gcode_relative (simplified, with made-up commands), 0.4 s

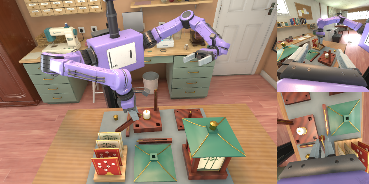R 558 -167 176, 11 20 -97, 86 -51 -1, 17. L 514 206 316, 1 -100 -6, -97 0 -24, 94. Base. Camera 1050 -403 733, -70 37 -61, 51 86 -7

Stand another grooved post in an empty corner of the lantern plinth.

T1 G91 G1 X0.0 Y37.1 Z36.2 A14.0 B-8.3 C-0.7 S0.1
